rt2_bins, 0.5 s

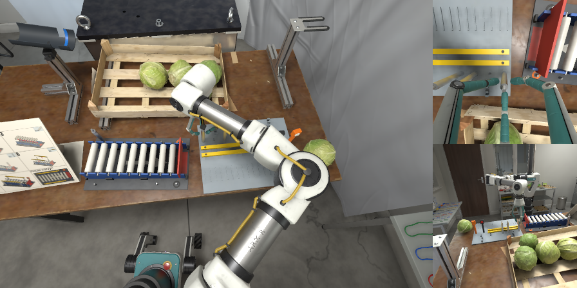R 631 -217 112, 0 0 -100, 36 93 0, 28, tips 0 -21 199, 17 10 199, -18 10 199. Base. Camera 227 -263 868, 41 -2 -91, 3 -100 3

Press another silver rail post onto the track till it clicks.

0 128 128 128 128 128 128 229 128 132 128 125 126 128 132 126 128 128 128 128
